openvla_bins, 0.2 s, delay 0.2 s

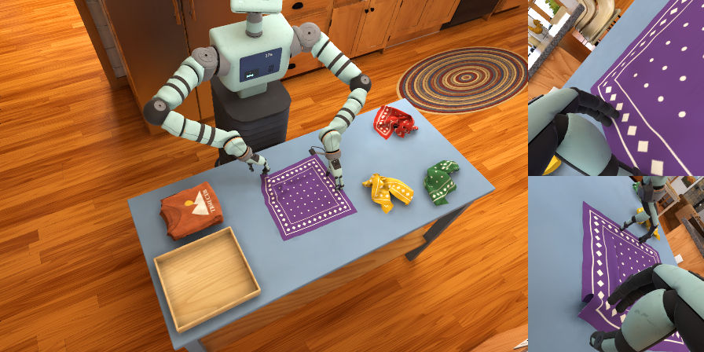R -25 -24 1460, -3 57 82, 99 12 -5, 34, tips 13 16 104, 18 63 105, 3 63 105. L 293 24 1503, -2 59 81, -42 -73 53, 69, tips 12 2 105, 18 -80 106, 3 -80 105. Base. Camera 2098, 3 -57 -82

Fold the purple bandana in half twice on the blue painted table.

127 128 128 128 129 128 109 128 128 128 128 128 128 128 128 128 128 128 128 128 128 128 220 128 128 128 128 128 128 128 128 128 128 128 128
